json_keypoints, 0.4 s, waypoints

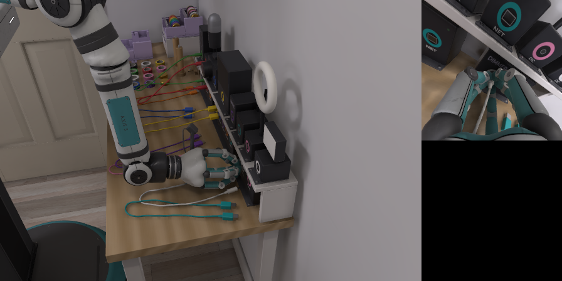R 676 -208 56, 98 0 -21, -7 -95 -31, 6, tips 0 -11 144, 9 -3 144, 6 8 145, -7 10 145, -12 -4 145. Base. Camera 469 -896 682, 16 78 -60, 97 -22 -2
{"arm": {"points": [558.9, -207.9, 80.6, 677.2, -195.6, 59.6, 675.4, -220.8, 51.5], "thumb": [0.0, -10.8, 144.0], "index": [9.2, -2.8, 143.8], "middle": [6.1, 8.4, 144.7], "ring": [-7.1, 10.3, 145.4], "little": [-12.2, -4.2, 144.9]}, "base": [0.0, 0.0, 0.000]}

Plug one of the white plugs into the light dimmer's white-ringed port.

{"arm": {"points": [553.9, -207.3, 86.3, 671.2, -194.9, 60.6, 669.1, -220.1, 52.6], "thumb": [0.0, -10.7, 143.5], "index": [9.2, -2.0, 143.4], "middle": [6.0, 8.5, 144.0], "ring": [-7.5, 10.3, 144.9], "little": [-11.4, -4.1, 143.3]}, "base": [0.3, 0.0, 0.000]}
